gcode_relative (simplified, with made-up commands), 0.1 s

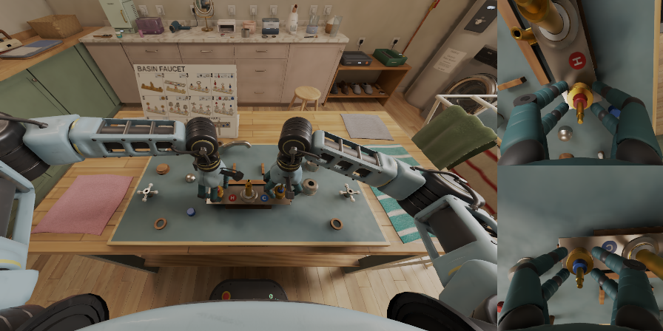R 398 -103 73, -1 0 -100, 5 100 0, 33, tips 18 -25 130, 19 24 131, -19 24 130, -19 -24 131. L 399 100 73, 0 0 -100, -95 32 0, 33, tips 19 24 131, 19 -25 131, -19 -25 131, -19 24 130. Base. Head 0 51. Camera 130 0 534, 63 0 -78, 0 -100 0

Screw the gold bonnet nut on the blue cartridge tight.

T1 G91 G1 X0.0 Y0.0 Z0.0 A0.0 B0.0 C11.6 S32.1
T2 G91 G1 X1.0 Y1.0 Z9.2 A0.0 B0.1 C1.5 S32.6
